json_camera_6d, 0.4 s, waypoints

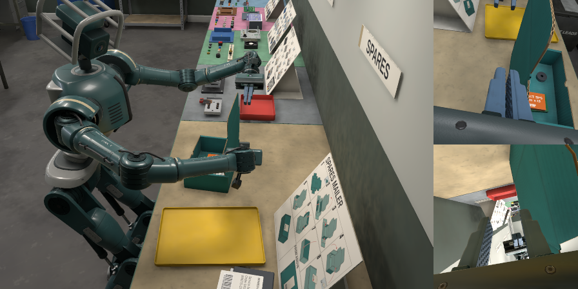R 92 30 1348, 7 -8 99, -100 -5 7, 34. L 119 -167 1549, -13 86 -49, -98 -5 18, 4. Base. Camera 944, 0 -84 -54
{"right": {"position": [0.092, 0.030, 1.348], "rotation": [-0.041, 0.996, 0.083, -0.997, -0.047, 0.066], "gripper": 0.034}, "left": {"position": [0.119, -0.167, 1.549], "rotation": [-0.127, -0.502, -0.856, -0.983, -0.054, 0.177], "gripper": 0.004}, "base": [0.000, 0.000, 0.000]}

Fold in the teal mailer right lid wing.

{"right": {"position": [0.081, 0.055, 1.311], "rotation": [-0.095, 0.991, 0.090, -0.980, -0.109, 0.165], "gripper": 0.060}, "left": {"position": [0.088, -0.200, 1.555], "rotation": [-0.160, -0.496, -0.853, -0.976, -0.052, 0.213], "gripper": 0.046}, "base": [0.000, 0.000, 0.000]}
